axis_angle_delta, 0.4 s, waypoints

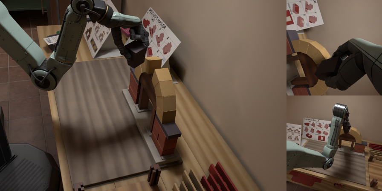R 604 229 395, 53 -4 -85, 33 93 16, 48, tips 20 21 148, 31 89 150, 8 89 150, -13 52 67. Base. Camera 941 -586 926, -25 73 -64, 90 41 12

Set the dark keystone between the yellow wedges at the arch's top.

position: 5.8 4.2 2.5; rotation: -0.33 0.15 -0.93 17.2; gripper: 3.4; thumb: 0.2 2.9 -0.7; index: -0.1 -1.5 -0.3; middle: -0.1 -1.4 -0.4; ring: 0.0 0.0 0.0
base: 0.0 0.0 0.0
